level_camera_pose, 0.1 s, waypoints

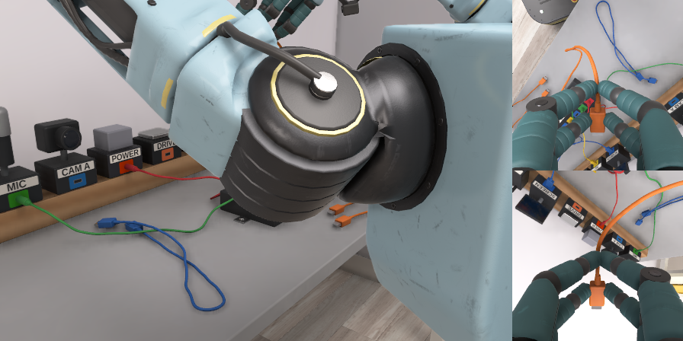R 18 29 829, -66 70 26, -3 32 -95, 0, tips 19 -2 130, 19 7 131, -19 12 131, -19 -13 131. L -48 28 679, 0 100 0, -100 0 -2, 0, tips 19 7 132, 19 -7 132, -19 -13 131, -19 13 131. Base. Camera 369, 0 32 95, 100 0 0
R504507457434570526497532405000t500500500i500500500m500500500r500500500 L488507420500600500400500498000t500500500i500500500m500500500r500500500 B500500500

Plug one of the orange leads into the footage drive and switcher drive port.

R505507457434571526496532405001t500532473i500455457m500456461r500545462 L488507420499600501400499498000t500464472i500547453m500544461r500454461 B513501476
